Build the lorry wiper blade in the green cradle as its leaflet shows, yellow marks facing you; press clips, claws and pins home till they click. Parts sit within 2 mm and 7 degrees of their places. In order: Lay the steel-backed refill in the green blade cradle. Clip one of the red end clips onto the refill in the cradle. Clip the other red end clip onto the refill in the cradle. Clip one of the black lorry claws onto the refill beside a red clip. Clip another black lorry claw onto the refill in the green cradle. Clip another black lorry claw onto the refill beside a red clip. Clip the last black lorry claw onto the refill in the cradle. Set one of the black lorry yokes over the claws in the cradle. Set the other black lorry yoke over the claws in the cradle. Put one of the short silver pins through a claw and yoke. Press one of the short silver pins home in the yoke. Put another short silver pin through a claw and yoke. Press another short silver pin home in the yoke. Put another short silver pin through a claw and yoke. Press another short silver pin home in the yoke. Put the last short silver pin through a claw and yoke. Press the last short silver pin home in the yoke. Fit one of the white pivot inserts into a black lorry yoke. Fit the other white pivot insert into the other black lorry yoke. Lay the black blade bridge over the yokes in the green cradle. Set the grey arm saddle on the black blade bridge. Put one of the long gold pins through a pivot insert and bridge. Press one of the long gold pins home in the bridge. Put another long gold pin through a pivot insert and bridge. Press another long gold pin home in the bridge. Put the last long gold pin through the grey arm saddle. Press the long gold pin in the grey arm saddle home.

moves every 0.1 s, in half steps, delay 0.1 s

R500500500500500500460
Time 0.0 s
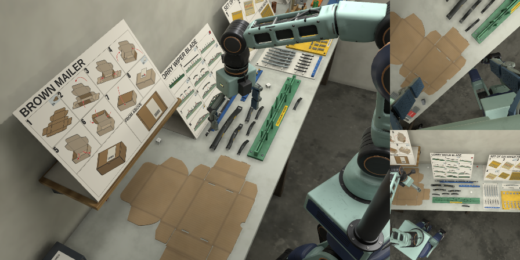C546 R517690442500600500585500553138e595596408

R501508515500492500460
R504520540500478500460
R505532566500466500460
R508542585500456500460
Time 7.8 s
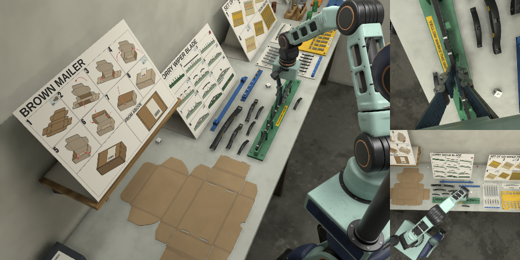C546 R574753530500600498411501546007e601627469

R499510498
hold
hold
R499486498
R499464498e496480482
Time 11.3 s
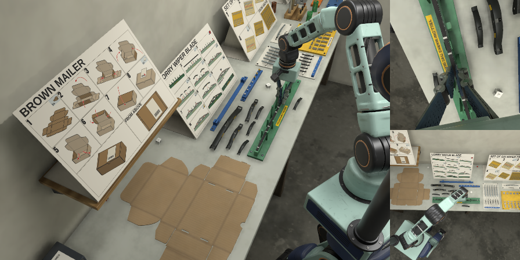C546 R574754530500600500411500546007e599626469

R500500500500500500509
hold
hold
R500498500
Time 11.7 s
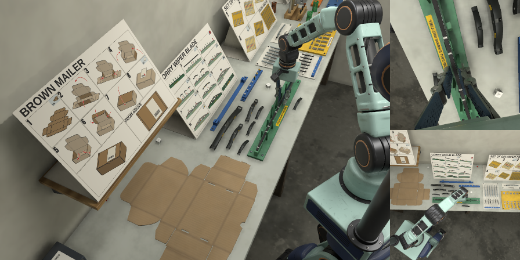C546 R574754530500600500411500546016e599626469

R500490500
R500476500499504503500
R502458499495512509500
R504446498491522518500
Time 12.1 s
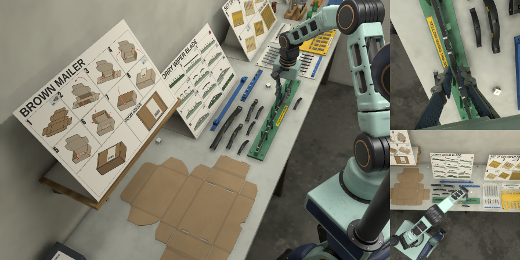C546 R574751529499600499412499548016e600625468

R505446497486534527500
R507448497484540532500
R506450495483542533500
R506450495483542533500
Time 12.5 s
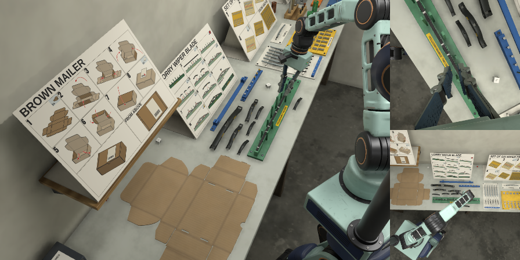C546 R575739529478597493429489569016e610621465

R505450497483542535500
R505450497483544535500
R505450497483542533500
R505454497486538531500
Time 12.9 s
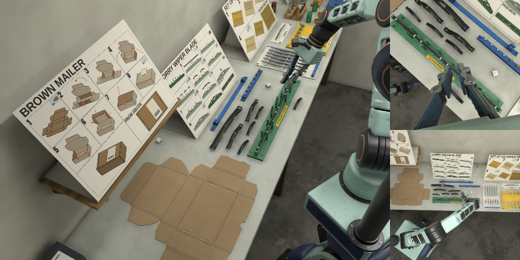C546 R576728528452588493459485590016e622619461

R505464497488528526500
R504476498491520518500
R500490500
R500498500
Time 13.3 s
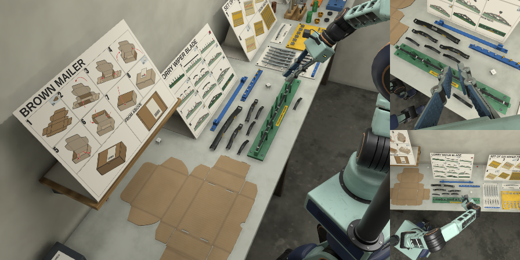C546 R577721528438578497479487597016e629617457

R501500502500500500500
hold
hold
hold
B501498504
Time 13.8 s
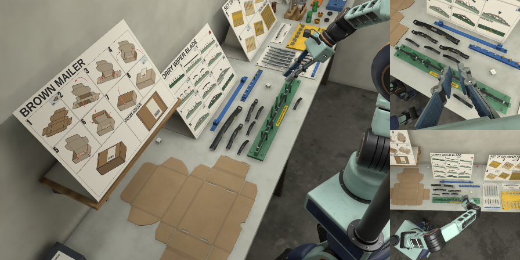C546 R577721528438578497479487597016e630617457

B503493512
B506487522
B509481531
B512477539
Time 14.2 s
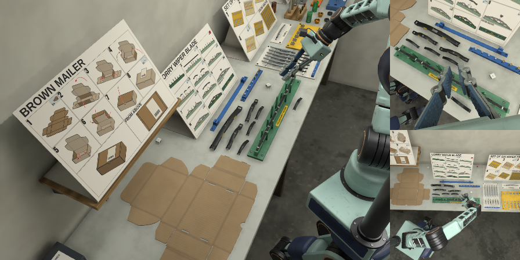C546 R573721529438578495475487596016e629617460

B514473547
B515469553
B516467557
B518466559
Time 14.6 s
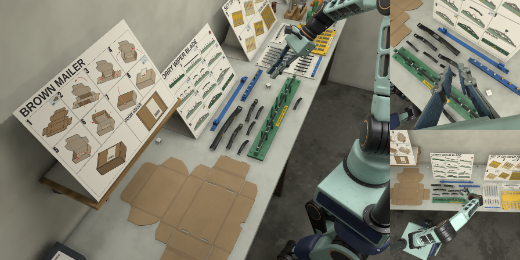C546 R561721534440578486461487591016e626617473

B518465560
B518466560
B517467558
B516470552
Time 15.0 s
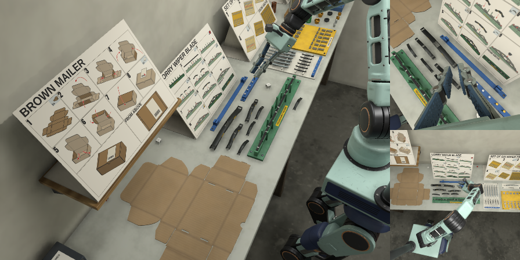C546 R544721537443578475445487583016e620617489

B514473546
B511477540
B508482532
B506487522
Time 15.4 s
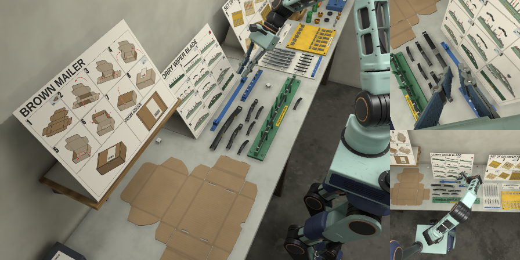C546 R532721537447578467435487575016e613617500

B504493512
hold
hold
hold
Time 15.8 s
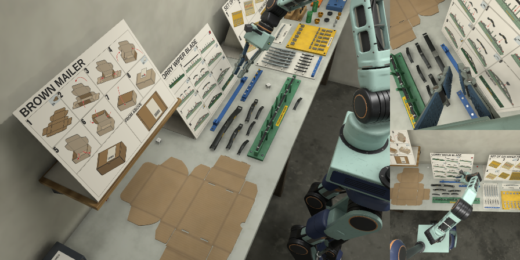C546 R529721537448578466432487573016e610617503

R500500500
hold
hold
R504508527498512501514
R509518556497524499500
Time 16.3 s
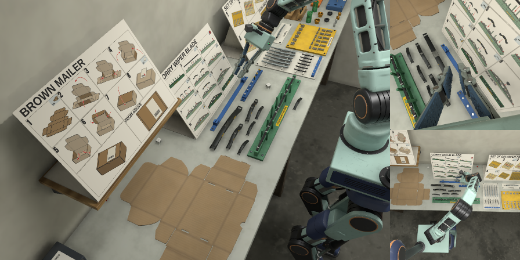C546 R529721537448578466433487573016e610617503

R513528578496534500500
R511532588496540500500
R513532596496544500500
R514534598496544500500
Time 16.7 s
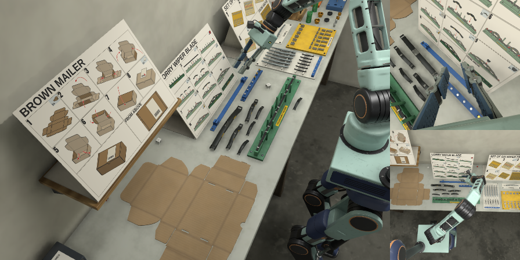C546 R532727555441578479455490589030e612621508

R515536600498544501500
R514538598498542501500
R516540597497544499500
R510542595496544500500
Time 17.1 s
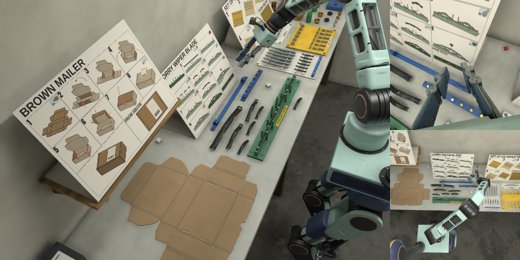C546 R535735576437577496485493599030e612629515

R488540590496544502500
R464538582498544501500
R441538575497542499500
R427536566497540499500
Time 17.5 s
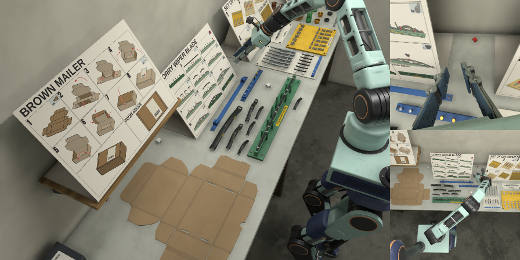C546 R531744595438577513517497599030e608638521

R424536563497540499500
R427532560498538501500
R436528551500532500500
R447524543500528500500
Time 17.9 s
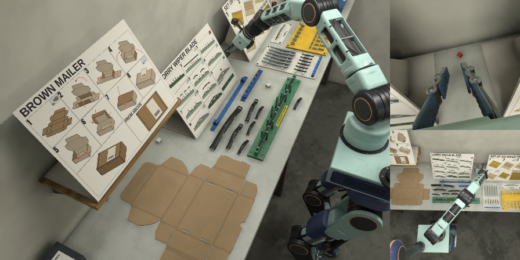C546 R516752609444578527543500590030e591650522

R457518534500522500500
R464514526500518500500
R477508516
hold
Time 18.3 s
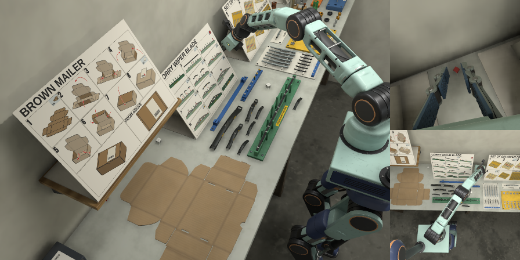C546 R507756616449579534556501583030e580661521

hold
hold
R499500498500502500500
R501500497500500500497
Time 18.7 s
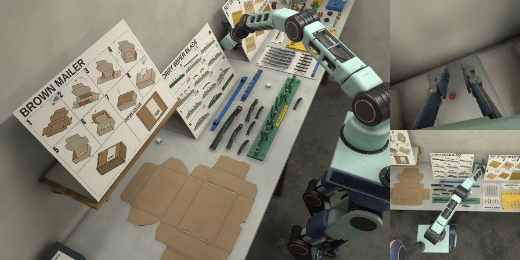C546 R507756616449579535557500582030e579662521

R509498487500488500500
R517498476500476500500
R526496465500468500500
R527498458500464500500
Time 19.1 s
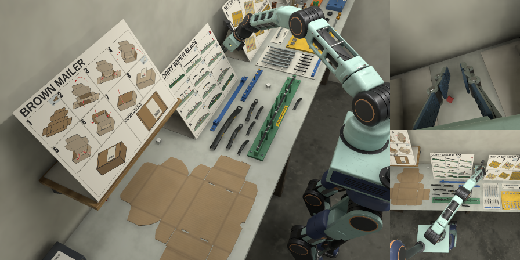C546 R510755612446579529547500588027e582660522

R524506462500468500500e532494516
R518516473498476501500e520506510
R509512487498486501500
R502504495
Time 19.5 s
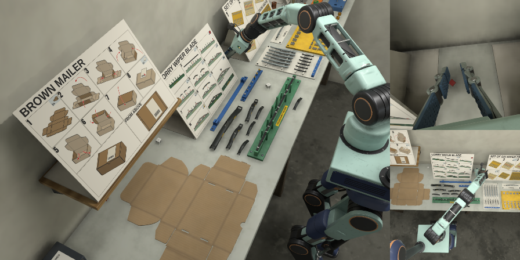C546 R514757605441579517528500596027e589658525

hold
hold
R508506485500496500500
R517510472499492498500
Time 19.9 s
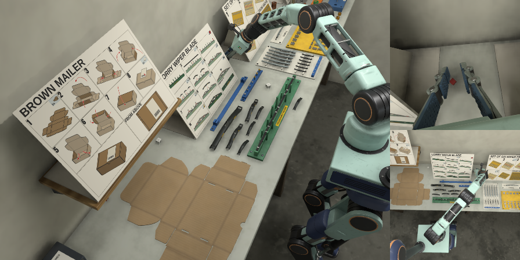C546 R514757605440579516526501596027e590658525

R515512480
R504512494500498500500
R499516498
R500512500
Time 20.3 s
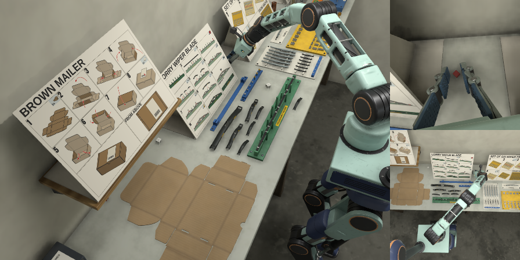C546 R516760601440579514523501597027e592657525

hold
R500502500
R500500500500500500473
hold
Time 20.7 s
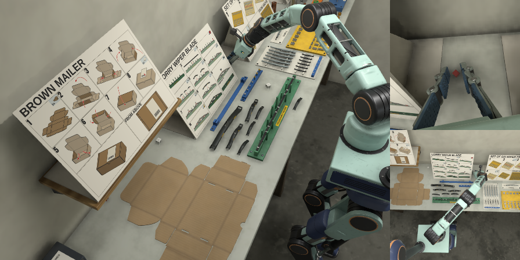C546 R516761601440579514523501597027e592658526

R500500500
hold
hold
hold
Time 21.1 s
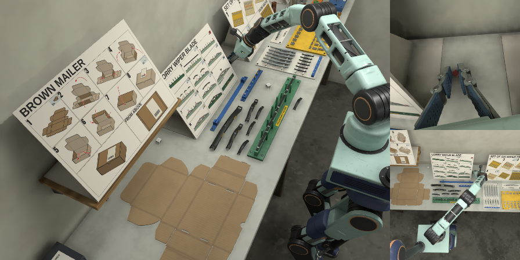C546 R516761601440579514523501597015e592658526

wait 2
R500490500
R505480497
R530466488500508500500
R556456478500516500500
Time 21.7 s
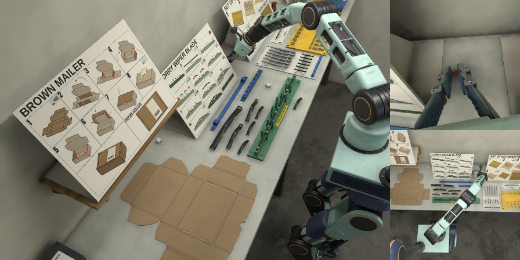C546 R517758600440579514524501597015e593656525

R582458467500522500500
R594470459499524498500
R599486457497524499500
R600494459497526499500
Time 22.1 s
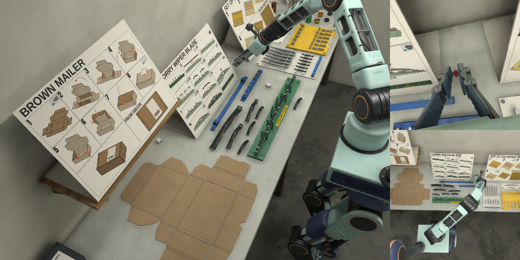C546 R535750593444579525540500592015e605637520

R601500460498526501500
R602504458498526501500
R598520459498526501500
R589534464499524498500
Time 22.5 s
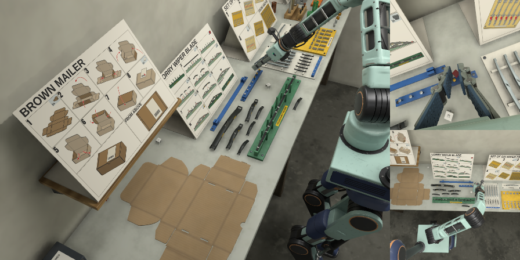C546 R557751584450579536558500581015e627629516

R570540471500518500500e639570506
R554536478500514500500e610568503
R531520490e557540499
Re517512498
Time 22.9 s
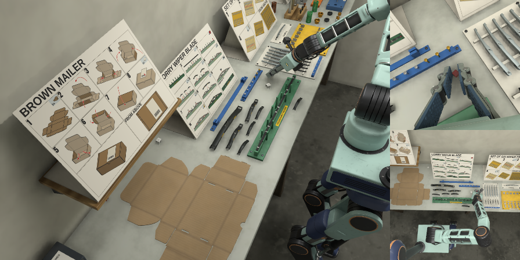C546 R572758578455579541568500573015e656641516

R499502498498500501500e498500501
Re496498502
hold
hold
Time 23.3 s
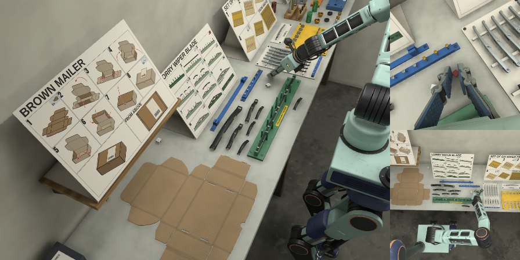C546 R572758577455579541568501573015e658642516

R501506497
R504512494501502502500
R503512496
R502510499
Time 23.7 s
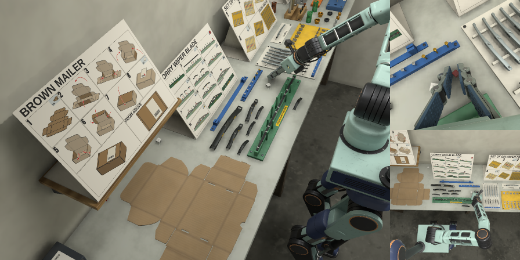C546 R572760577455579542569501573015e660644517

hold
hold
R500502500500500500510
R500502500500500500509
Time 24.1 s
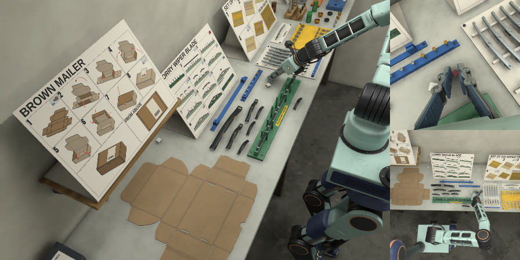C546 R572761577454579542569501573015e661647517

hold
hold
R500498500
R500488500
R500478500500496500500
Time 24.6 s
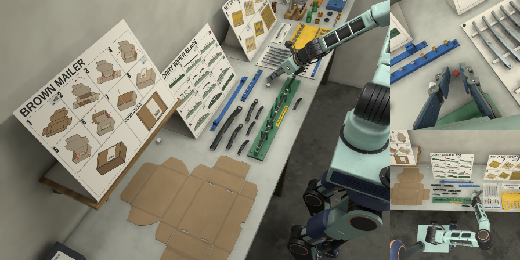C546 R572761577455579542569501573024e662647517

R497472499501484493500
R497474499505468487497
R496482500507454483500
R498492501506446480500
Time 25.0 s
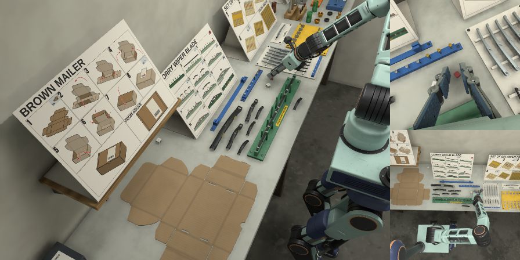C546 R572756576453580538559497581024e651634514

R496496502507442477500
R497498499507440477500
R501502497507440477500
R499500498508440476500
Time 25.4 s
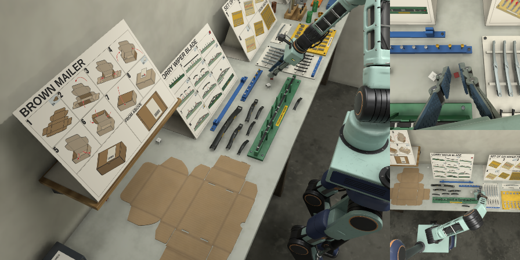C546 R571755577453586522519486597021e627625513

R496500497508442476500
R497502499507442477500
R498502501507442477500
R498502501507442477500
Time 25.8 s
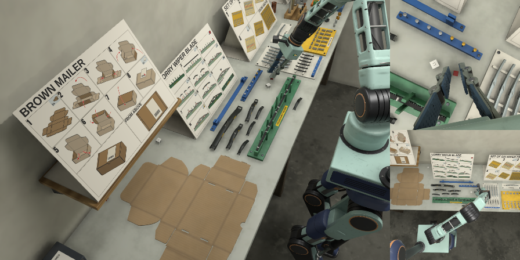C546 R571754576462592507472481594021e617626514

R497502499507442477500
R497504499509442478500
R499506498509442478500
R497506499507442477500
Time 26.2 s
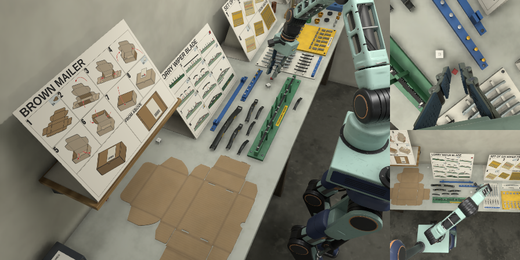C546 R571755576477597499432485571021e609629515

R498506501507442477500
R498506501507444479500
R500504500507454483500
R498502501505466487500
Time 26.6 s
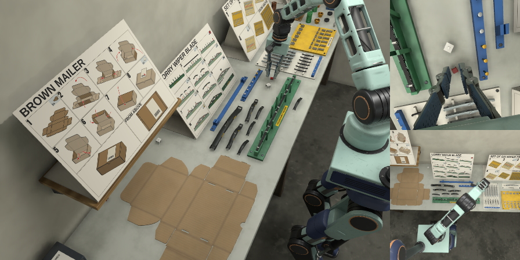C546 R571756576494600497406495534021e602631515

R500500500503482492500
R500500500501494497500
hold
hold
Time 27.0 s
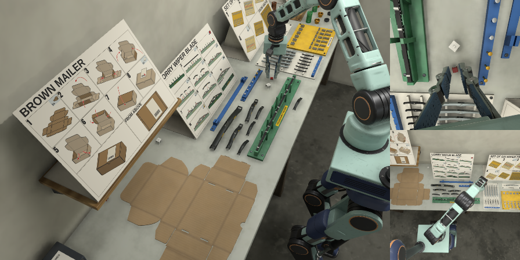C546 R571757576501600499402501518021e599632514

R499514498500502500500
R500526496499504503500
R503526496499504503500
R502518499
